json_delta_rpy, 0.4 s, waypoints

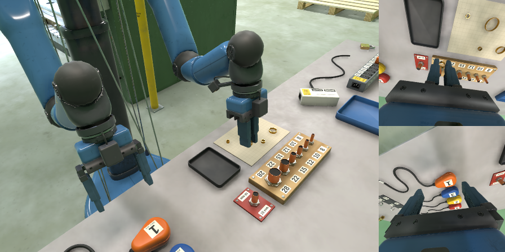R 617 -175 120, 35 3 -94, 0 100 3, 94. L 637 147 99, 21 -3 -98, -13 99 -5, 16. Camera 982 -243 546, -66 42 -62, 56 83 -4

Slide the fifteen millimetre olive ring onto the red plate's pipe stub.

{"right": {"position": {"x": 1.5, "y": -0.3, "z": -1.1}, "rotation": {"roll": 0.0, "pitch": 0.1, "yaw": 0.0}}, "left": {"position": {"x": 86.5, "y": -58.6, "z": -9.1}, "rotation": {"roll": -0.4, "pitch": 5.8, "yaw": -0.1}, "grip": 0.07}}
